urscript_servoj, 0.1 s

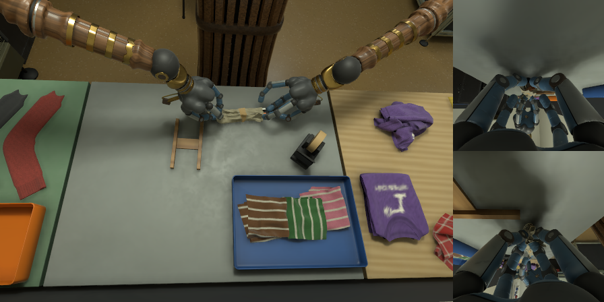R joints 60 78 -140 131 46 -34 -48, 370 -97 34, 1 51 -86, -70 62 36, 3, tips 0 -9 180, 13 4 180, -2 13 177, -15 2 179. L joints 91 63 -143 129 62 -35 -85, 344 107 26, 10 -70 -71, 63 60 -50, 47, tips 0 17 177, 18 0 179, 0 -50 179, -49 0 179. Torso joints 427. Base. Camera 824 -112 800, -37 7 -93, 1 100 7
servoj([1.0437, 1.3621, -2.4352, 2.2836, 0.8082, -0.5952, -0.8442]) # right
rq_move(252) # right
set_thumb([0.000, -0.009, 0.180]) # right
set_index([0.013, 0.004, 0.180]) # right
set_middle([-0.002, 0.013, 0.177]) # right
set_ring([-0.015, 0.002, 0.179]) # right
servoj([1.5956, 1.1034, -2.4975, 2.2478, 1.0766, -0.6032, -1.4810]) # left
rq_move(194) # left
set_thumb([0.000, 0.017, 0.177]) # left
set_index([0.018, 0.000, 0.179]) # left
set_middle([0.000, -0.050, 0.179]) # left
set_ring([-0.049, 0.000, 0.179]) # left
set_torso([0.427])
set_base([0.000, 0.000, 0.0000])

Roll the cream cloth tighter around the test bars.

rq_move(255) # right
set_thumb([0.000, 0.016, 0.162]) # right
set_index([-0.024, 0.000, 0.153]) # right
set_middle([0.000, -0.016, 0.156]) # right
set_ring([0.021, 0.000, 0.153]) # right
servoj([1.5952, 1.1053, -2.4963, 2.2487, 1.0789, -0.6026, -1.4817]) # left
rq_move(193) # left
set_thumb([0.000, 0.029, 0.179]) # left
set_index([0.031, -0.001, 0.179]) # left
set_middle([0.000, -0.039, 0.179]) # left
set_ring([-0.039, 0.000, 0.179]) # left
set_base([0.000, 0.000, -0.0001])
